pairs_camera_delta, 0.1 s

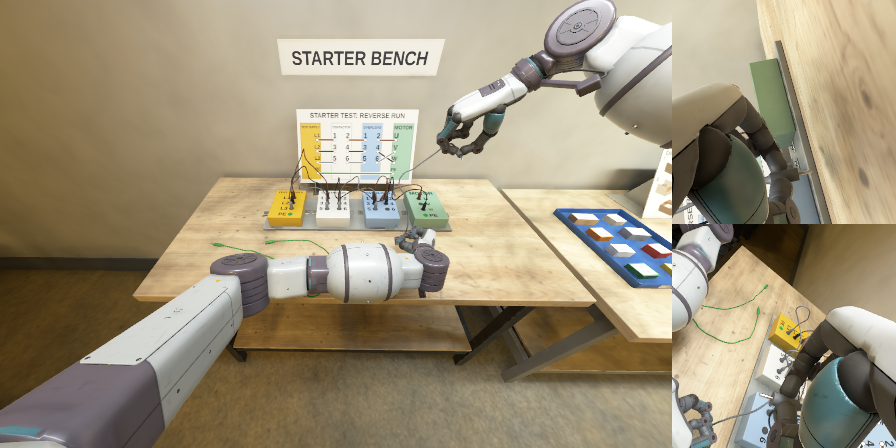R 296 -175 555, 0 62 79, -99 -9 8, 0, tips 26 44 133, 28 69 135, 9 56 79. L 237 37 797, -45 -23 86, -86 38 -34, 0, tips 25 -44 132, 27 -70 135, 9 -56 78. Base. Head 0 43. Camera 622, 0 -73 -68

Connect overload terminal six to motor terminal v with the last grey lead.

R: position x=+31 y=-8 z=+44 rotation rx=+9.5 ry=+0.3 rz=-0.3 thumb thumb_x=+1 thumb_y=+11 thumb_z=-5 index index_x=+2 index_y=-13 index_z=-7 middle middle_x=+0 middle_y=+0 middle_z=+0 | L: position x=-5 y=-23 z=-1 rotation rx=+0.5 ry=-0.3 rz=-0.3 thumb thumb_x=+2 thumb_y=-11 thumb_z=-5 index index_x=+2 index_y=+10 index_z=-5 middle middle_x=+0 middle_y=+0 middle_z=+0 | base forward=+0 left=+0 turn_left=+0.0 | head pan=+0.1 tilt=+0.0
